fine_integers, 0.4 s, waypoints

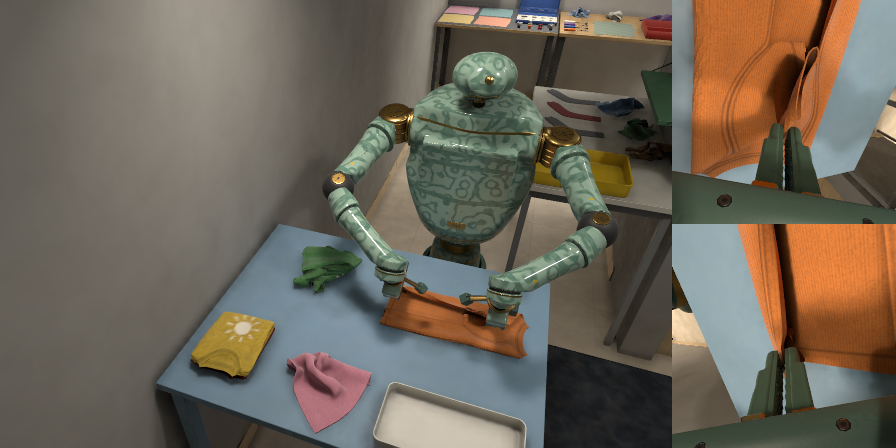R 421 -114 40, -56 1 -83, 83 0 -56, 5. L 477 165 72, -45 0 -89, -89 -1 45, 4. Base. Camera 1478 109 1072, -74 -30 -60, -36 93 -2
42075,-11369,4033,-18813,-18733,5759,483,47729,16534,7199,19682,-19472,-4681,433,0,0,0

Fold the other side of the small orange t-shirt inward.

42440,-11424,3245,-18309,-18227,6455,623,48798,16500,4909,19339,-19103,-5230,622,12,-2,0
